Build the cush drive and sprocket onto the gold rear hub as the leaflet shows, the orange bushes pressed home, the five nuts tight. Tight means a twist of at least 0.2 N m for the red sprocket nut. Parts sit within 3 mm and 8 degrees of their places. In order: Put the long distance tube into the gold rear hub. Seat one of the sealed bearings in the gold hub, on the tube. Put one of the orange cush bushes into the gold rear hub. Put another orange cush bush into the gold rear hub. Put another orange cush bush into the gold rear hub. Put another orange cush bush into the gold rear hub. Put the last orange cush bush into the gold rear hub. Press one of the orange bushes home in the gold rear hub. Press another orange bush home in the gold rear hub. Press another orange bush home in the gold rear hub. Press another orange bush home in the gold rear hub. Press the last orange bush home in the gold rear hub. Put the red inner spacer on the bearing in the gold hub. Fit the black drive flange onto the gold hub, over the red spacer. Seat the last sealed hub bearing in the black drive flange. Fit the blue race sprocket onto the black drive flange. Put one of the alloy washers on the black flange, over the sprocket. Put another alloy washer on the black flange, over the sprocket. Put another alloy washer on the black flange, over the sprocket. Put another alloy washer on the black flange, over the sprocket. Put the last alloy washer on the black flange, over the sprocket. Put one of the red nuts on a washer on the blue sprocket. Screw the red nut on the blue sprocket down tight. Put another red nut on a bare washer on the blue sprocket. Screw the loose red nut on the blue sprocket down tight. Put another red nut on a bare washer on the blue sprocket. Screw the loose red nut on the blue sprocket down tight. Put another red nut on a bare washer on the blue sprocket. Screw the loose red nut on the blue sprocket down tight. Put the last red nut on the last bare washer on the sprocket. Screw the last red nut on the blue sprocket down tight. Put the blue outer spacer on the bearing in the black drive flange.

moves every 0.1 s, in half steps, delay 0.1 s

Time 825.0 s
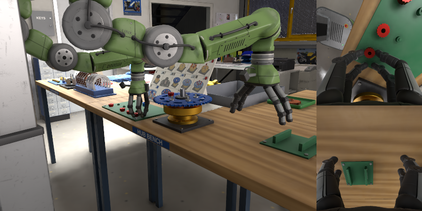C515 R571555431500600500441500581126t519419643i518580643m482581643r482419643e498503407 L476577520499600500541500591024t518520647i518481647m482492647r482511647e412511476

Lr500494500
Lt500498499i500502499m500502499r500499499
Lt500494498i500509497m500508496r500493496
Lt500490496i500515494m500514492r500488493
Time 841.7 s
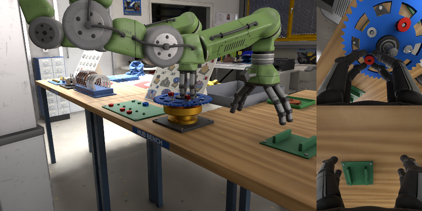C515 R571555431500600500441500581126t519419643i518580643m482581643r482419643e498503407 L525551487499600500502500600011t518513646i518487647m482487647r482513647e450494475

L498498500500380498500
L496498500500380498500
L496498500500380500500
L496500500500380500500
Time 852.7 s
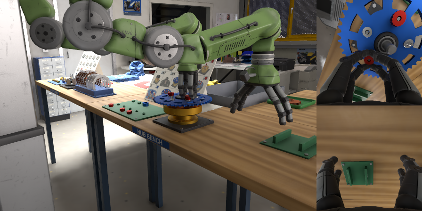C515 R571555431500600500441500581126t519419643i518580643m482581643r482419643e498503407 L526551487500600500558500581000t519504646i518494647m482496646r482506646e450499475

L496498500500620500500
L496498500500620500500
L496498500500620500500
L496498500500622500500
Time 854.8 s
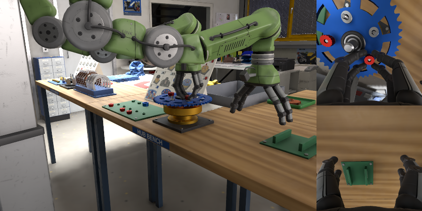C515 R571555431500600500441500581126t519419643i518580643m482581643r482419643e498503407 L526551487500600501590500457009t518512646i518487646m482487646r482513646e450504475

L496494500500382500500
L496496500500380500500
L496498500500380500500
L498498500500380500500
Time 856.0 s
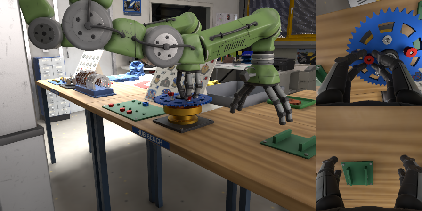C515 R571555431500600500441500581126t519419643i518580643m482581643r482419643e498503407 L526550487500600500439500579009t518512646i518487646m482487646r482513646e450491475

L494500500500382500500
L494500500500380498500e498490502
L496498500500380498500e500500500
L498498500500380500500
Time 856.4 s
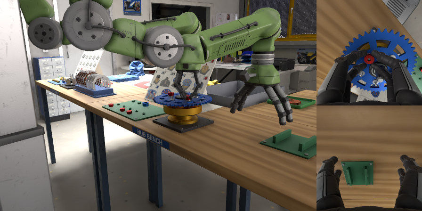C515 R571555431500600500441500581126t519419643i518580643m482581643r482419643e498503407 L525551487500600500400500502009t518512646i518487646m482487646r482513646e449489475

L498498500500380500500
L498498500500382500500
L496498500500382498500
L496498500500380498500
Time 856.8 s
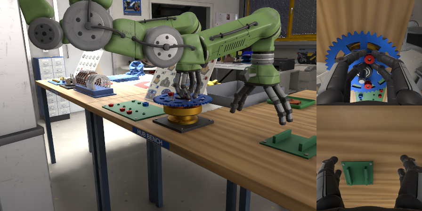C515 R571555431500600500441500581126t519419643i518580643m482581643r482419643e498503407 L526551487500600500436500423009t518512646i518487646m482487646r482513646e449485475

L496500500500380500500
L496500500500380500500t500498500i500502500m500502500r500498500
L494502502500380500500t500495500i500504500m500503501r500496500
L496502500500388500500r500495500
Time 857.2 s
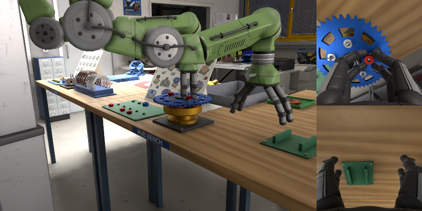C515 R571555430500600500441500581126t519419643i518580643m482581643r482419643e498503407 L526551487500600500520500402008t518512646i518488646m482488646r482512646e449482475

L498502500500430500500t500495500i500504500m500504500r500495500
L498500500500474500500t500501500i500504500m500505500r500495500
Li500504500m500505500r500495500e498550498
Lt500499500i500501500m500501500r500499500
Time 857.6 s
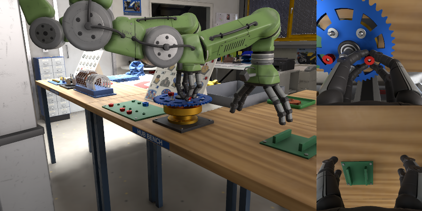C515 R571555431500600500441500581126t519419643i518580643m482581643r482419643e498503407 L526551487500600500559500419000t518508647i518492646m482492647r482508647e449482475

L496498500500508500500t500491497i500508496m500509495r500490495
L496498500500550500500t500485494i500517491m500518490r500482490
L496500500500594498500i500516492m500517491
L496498500500616498500t500488494i500517491m500517491r500482491
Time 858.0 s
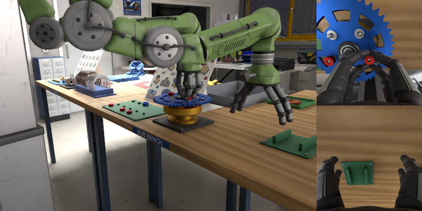C515 R571555431500600500441500581126t519419643i518580643m482581643r482419643e498503407 L526551487500600500537500407000t518505646i518494646m482495646r482506646e449483475

L496498500500620500500t500487493i500519490m500518490r500480489
L498498500500620500500t500485492i500521488m500521488r500478488
L498498500500620500500i500522488m500522488r500477487
L496498500500620500500t500485492
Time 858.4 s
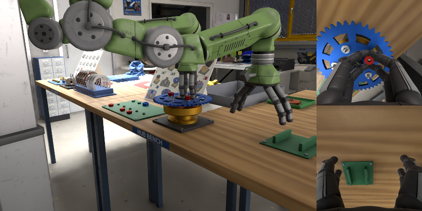C515 R571555431500600500441500581126t519419643i518580643m482581643r482419643e498503407 L526551487500600500451500413000t519504646i518494646m482495645r482506646e449487475

L496498500500620500500
L496498500500620500500
L496498500500620500500
L498498500500622500500
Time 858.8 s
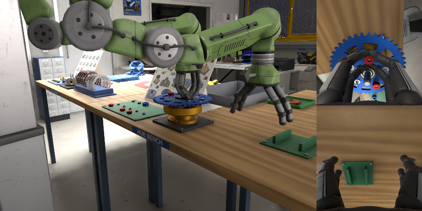C515 R571555431500600500441500581126t519419643i518580643m482581643r482419643e498503407 L526551487500600500401500484000t519504646i518494646m482495645r482506646e449491475

L498498500500620500500
L496498500500620500500
L496498500500620500500
L498500500500620500500
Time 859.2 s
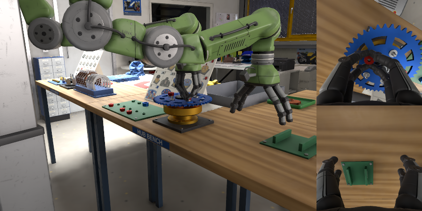C515 R571555431500600500441500581126t519419643i518580643m482581643r482419643e498503407 L526551487500600500426500567000t519504646i518494646m482495645r482506646e449494475

L498498500500620500500
L496498500500620500500
L496500500500620500500
L496498500500620500500
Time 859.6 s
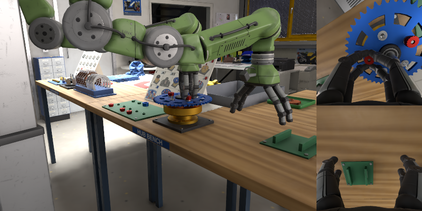C515 R571555431500600500441500581126t519419643i518580643m482581643r482419643e498503407 L526551487500600500506500600000t519504646i518494646m482495645r482506646e450497475

L496498500500620500500
L496498500500620500500
L496498500500620500500
L496500500500622500500
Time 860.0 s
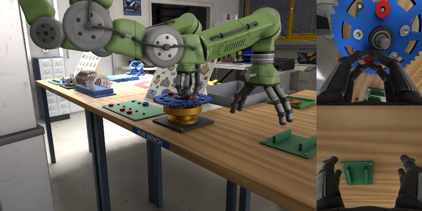C515 R571555431500600500441500581126t519419643i518580643m482581643r482419643e498503407 L526551487500600500582500558000t519504646i518494646m482496645r482506646e450501475

L496498500500620500500
L496498500500620500500
L496500500500612500500m500521488
L496498500500570500500t500490495i500516492m500514492r500484492
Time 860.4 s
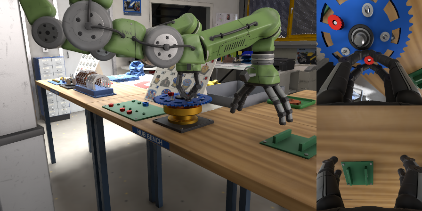C515 R571555431500600500441500581126t519419643i518580643m482581643r482419643e498503407 L526552487500600501596501473000t519504646i518494646m482496645r482506646e451504475

L498498500500526498500t500501499i500503498m500502498r500497498
Lt500508501i500494501m500493501r500506501
Lt500508501i500493501m500492501r500507501
hold
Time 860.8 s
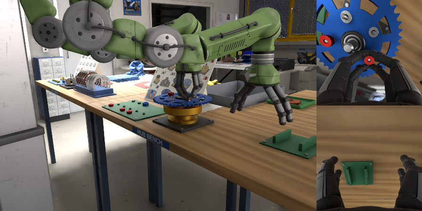C515 R571555431500600500441500581126t519419643i518580643m482581643r482419643e498503407 L526552487500600501588500453001t519509646i518492646m482492646r482508646e450504475

Lr500504500
hold
hold
hold
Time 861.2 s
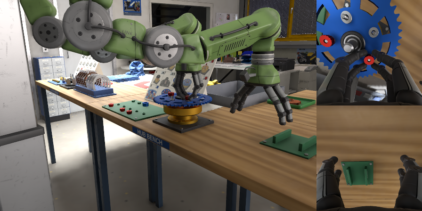C515 R571555431500600500441500581126t519419643i518580643m482581643r482419643e498503407 L526551487500600501588500453009t519513647i518488647m482487646r482513646e450504475

L496496500500452500500i500499500
L496492500500406500500
L496494500500388500500
L496496500500386500500
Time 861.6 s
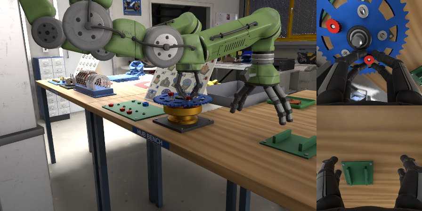C515 R571555431500600500441500581126t519419643i518580643m482581643r482419643e498503407 L526551487500600501600500507010t519513647i518487647m482487646r482513646e450502475

L496498500500386500500
L498498500500386500500
L498498500500386500500
L496498500500386500500
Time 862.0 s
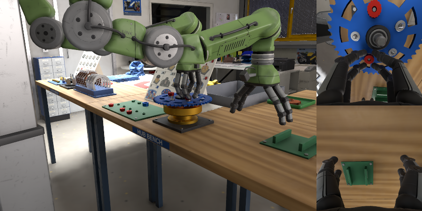C515 R571555431500600500441500581126t519419643i518580643m482581643r482419643e498503407 L526551487499600500561500579010t519513647i518487647m482487646r482513646e450497475

L496500500500388500500
L496500500500388498500
L498498500500386498500
L498498500500386500500e502486502
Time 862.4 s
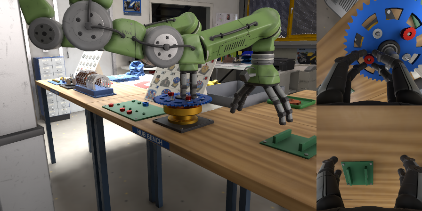C515 R571555431500600500441500581126t519419643i518580643m482581643r482419643e498503407 L526551487500600500481500598010t519513647i518487647m482487646r482513646e449494475

L498498500500386500500
L496498500500388500500
L496498500500388500500
L494500500500386500500r500502501
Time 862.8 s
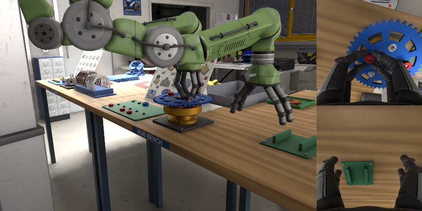C515 R572555430500600500441500581126t519419643i518580643m482581643r482419643e498503407 L526551487499600500414500551010t519513647i518487647m482487646r482512646e449490475

L496498500500386498500
L496498500500386498500
L496498500500386500500
L498498500500388500500t500497500i500503500m500502500r500497500
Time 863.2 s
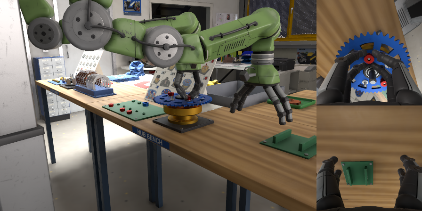C515 R571555431500600500441500581126t519419643i518580643m482581643r482419643e498503407 L525551487500600500405500469010t519513647i518487647m482487646r482513647e449486475

L498502500500386500500t500494500i500505500m500505500r500495500
L498506500500394500500r500495500
L498502500500434498500t500494500i500505500m500505500r500495500
L496500500500476498500i500505500m500505500r500494500
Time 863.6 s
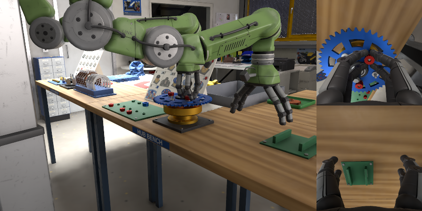C515 R571555431500600500441500581126t519419643i518580643m482581643r482419643e498503407 L526551487500600500448500415000t519507647i518491647m482491647r482509647e449482475

Lt500499499i500501499m500501499r500498499
Lt500493497i500509496m500509496r500491496
L498498500500510500500t500487494i500518491m500517492r500483491
L498498500500548500500t499478488i500530482m500529483r500471482
